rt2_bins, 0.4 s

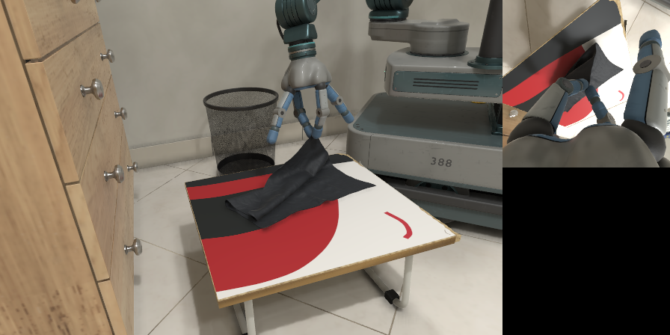R 270 417 318, -21 15 -97, -83 50 26, 0, tips 0 -8 159, 111 0 149, 0 9 159, -110 0 149. Camera 14 1151 609, 45 -78 -44, -88 -47 -6

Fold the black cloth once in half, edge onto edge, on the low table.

0 93 138 135 104 89 158 255 128 128 128 125 128 130 128 128 128 135 128 132
